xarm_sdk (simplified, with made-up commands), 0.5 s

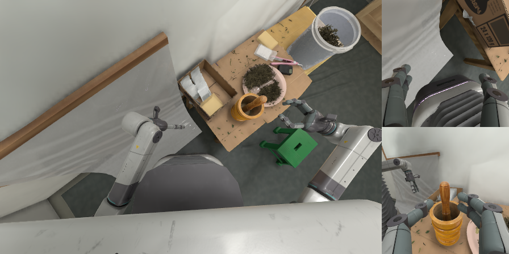R 444 -423 542, 50 86 -11, 86 -50 0, 46, tips 0 -32 145, 12 31 147, -12 31 147. L 420 86 384, 9 -37 -93, -20 -92 34, 126, tips 0 75 145, 12 -74 147, -12 -74 147. Camera 332 -5 1055, 11 -3 -99, -5 -100 3
right.set_servo_cartesian([443.6, -423.3, 541.5, -179.5, -83.8, 59.4])
right.set_gripper_position(310)
right.move_thumb(0.0, -31.9, 145.5)
right.move_index(11.5, 31.3, 147.0)
right.move_middle(-11.5, 31.1, 146.9)
left.set_servo_cartesian([420.1, 86.5, 384.5, 159.6, -8.8, -9.2])
left.set_gripper_position(850)
left.move_thumb(0.0, 75.1, 145.4)
left.move_index(11.5, -74.1, 146.5)
left.move_middle(-11.5, -74.1, 146.5)

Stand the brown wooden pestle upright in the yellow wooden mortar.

finish()
